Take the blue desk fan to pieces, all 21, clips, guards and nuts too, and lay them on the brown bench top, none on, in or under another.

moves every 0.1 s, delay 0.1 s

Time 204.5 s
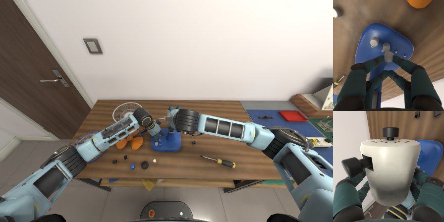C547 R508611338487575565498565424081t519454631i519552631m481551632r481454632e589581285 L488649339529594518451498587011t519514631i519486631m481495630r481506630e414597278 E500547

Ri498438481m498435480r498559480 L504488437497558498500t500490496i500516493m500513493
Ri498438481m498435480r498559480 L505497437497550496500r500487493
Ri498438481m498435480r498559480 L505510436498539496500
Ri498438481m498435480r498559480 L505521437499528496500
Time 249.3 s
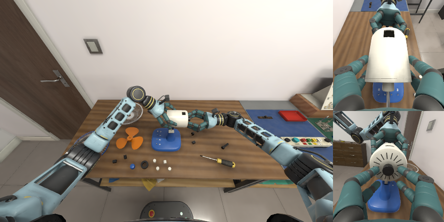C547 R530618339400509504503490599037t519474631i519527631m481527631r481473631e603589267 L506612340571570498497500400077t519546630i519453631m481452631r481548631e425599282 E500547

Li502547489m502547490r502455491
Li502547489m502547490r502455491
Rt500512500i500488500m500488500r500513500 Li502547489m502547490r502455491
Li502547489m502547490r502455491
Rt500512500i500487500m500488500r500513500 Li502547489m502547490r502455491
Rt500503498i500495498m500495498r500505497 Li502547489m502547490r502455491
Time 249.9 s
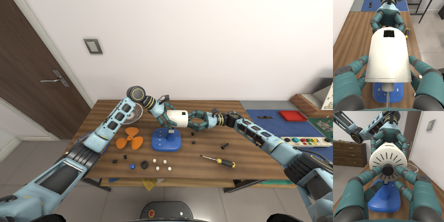C547 R530618339400509504503490599023t519481631i519520631m481519631r481481632e603589267 L506612340571570498497500400077t519546630i519453631m481452631r481548631e425599282 E500547

Rt500517491i500474486m500477487r500524486 Li502547489m502547490r502455491
Rt500527483i500461472m500465474r500535473 Li502547489m502547490r502455491
R499499502513501500500t500533479i500455464m500463468r500537468 Li502547489m502547490r502455491
R500498505536501499500t500534478i500455461m500466470r500533470 Li502547489m502547490r502455491
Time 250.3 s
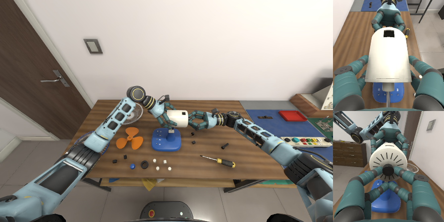C547 R530618339400509504503490599017t519483630i519516631m481506627r481495626e603589267 L506612340571570498497500400077t519546630i519453631m481452631r481548631e425599282 E500547

R500496507557500499500t500534478i500454461m500466470r500533470 Li502547489m502547490r502455491
R500494508569500498500i500454460m500466469 Li502547489m502547490r502455491
R500492508573500498500r500533469 Li502547489m502547490r502455491
R500490506574500498500 Li502547489m502547490r502455491
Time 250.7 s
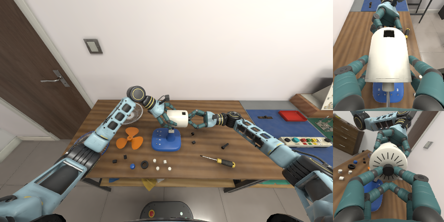C547 R530617341401507508503442581016t519484629i519516630m481505626r481496625e602592265 L506612340571570498497500400077t519546630i519453631m481452631r481548631e425599282 E500547

R500489504575500498500 Li502547489m502547490r502455491
R500488502575500499500 Li502547489m502547490r502455491
R500488499575500499500 Li502547489m502547490r502455491
R500489497575500499500 Li502547489m502547490r502455491
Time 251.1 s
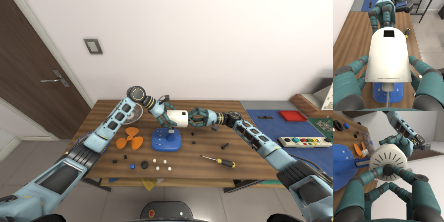C547 R530613343401501512500400509016t519484629i519516630m481505626r481496625e600596263 L506612340571570498497500400077t519546630i519453631m481452631r481548631e425599282 E500547

R500490495574500498500 Li502547489m502547490r502455491
R500491493574500498500 Li502547489m502547490r502455491
R500493491574500498500 Li502547489m502547490r502455491
R500495490575500499500 Li502547489m502547490r502455491
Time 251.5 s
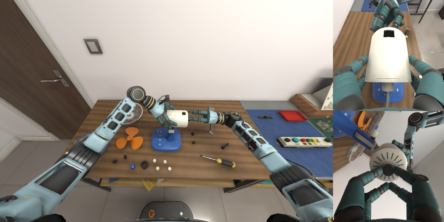C547 R530610342401495510498421439016t519484629i519516630m481505626r481496625e596600262 L506612340571570498497500400077t519546630i519453631m481452631r481548631e425599282 E500547

R500497489575500499500 Li502547489m502547490r502455491
R500499489575500499500 Li502547489m502547490r502455491
R500502489574501499500 Li502547489m502547490r502455491
R500504490574501498500 Li502547489m502547490r502455491
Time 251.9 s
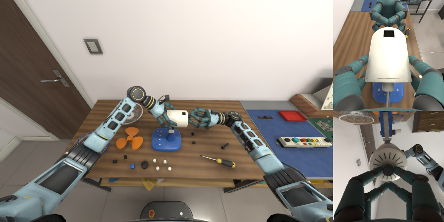C547 R530608339400491503497495400016t519484629i519516630m481505626r481496625e592604262 L506612340571570498497500400077t519546630i519453631m481452631r481548631e425599282 E500547

R500506491575501498500 Li502547489m502547490r502455491
R500508493575500498500 Li502547489m502547490r502455491
R500509495575500498500 Li502547489m502547490r502455491
R500510497575500499500e488506501 Li502547489m502547490r502455491
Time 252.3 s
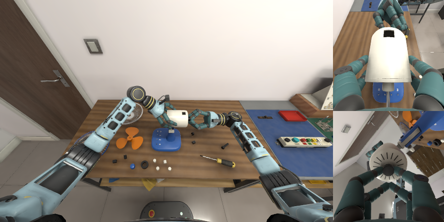C547 R530610335400495497498579439016t519484629i519516630m481505626r481496625e589606261 L506612340571570498497500400077t519546630i519453631m481452631r481548631e425599282 E500547

R500510499575500499500e488506500 Li502547489m502547490r502455491
R500510501575500499500 Li502547489m502547490r502455491
R500510504574500498500 Li502547489m502547490r502455491
R500509505575500498500 Li502547489m502547490r502455491
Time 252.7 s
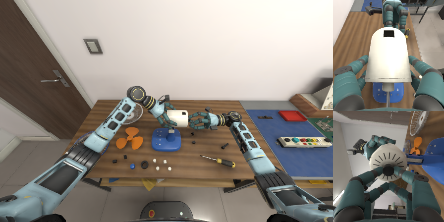C547 R530614334400502495500598521016t519484629i519516630m481505626r481496625e586608261 L506612340571570498498500400077t519546630i519453631m481452631r481548631e425599282 E500547

R500507507575500498500 Li502547489m502547490r502455491
R500505509575500499500 Li502547489m502547490r502455491
R500503508562500499500t500533479i500454458 Li502547489m502547490r502455491
R500501505539500499500 Li502547489m502547490r502455491
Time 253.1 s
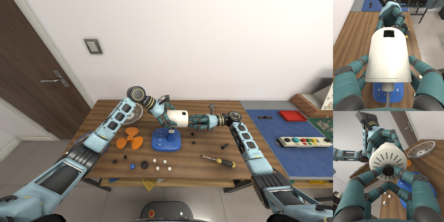C547 R530617337400508499503548587016t519484629i519516630m481505626r481496625e583609261 L506612340571570498498500400077t519546630i519453631m481452631r481548631e425599282 E500547

R500500502 Li502547489m502547490r502455491
Li502547489m502547490r502455491
Li502547489m502547490r502455491
Li502547489m502547490r502455491
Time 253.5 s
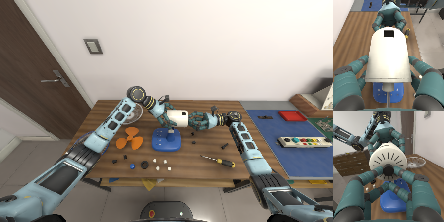C547 R530618338400509502504516599016t519484629i519516630m481505626r481496625e583610260 L506612340571570498498500400077t519546630i519453631m481452631r481548631e425599282 E500547

Rt500526486i500461472m500472479r500527479 Li502547489m502547490r503455491
Rt500510496i500485493m500489494r500510494 Li502547489m502547490r503455491
R501499500t500499500i500501500m500501500r500499500 Li502547489m502547490r503455491
R502499500t500497500i500503500m500503500r500497500 Li502547489m502547490r503455491
R502499499497500501500t500495500i500504500m500505500r500496500 Li502547489m503547490r503455491
R500498496477500501500t500494501i500506500m500511503r500488503 Li502547489m503547490r503455491
R497497493455500501500t500494501m500512504r500486504 Li502547489m503547490r503455491
